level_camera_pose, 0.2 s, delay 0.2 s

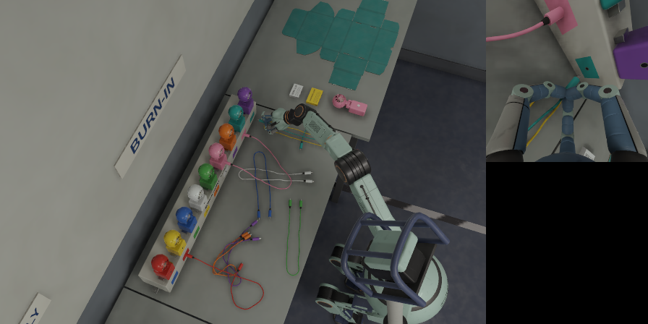R 20 1827 1186, -64 70 33, 4 -40 92, 1, tips 0 -9 133, 5 3 131, -7 6 134. Base. Camera 1868, -4 88 47, 100 4 0
R505957547436570533504460592001t500500500i500500500m500500500 B500500500

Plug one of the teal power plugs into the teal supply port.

R501956549440572535505460591000t500508494i493496495m510492491
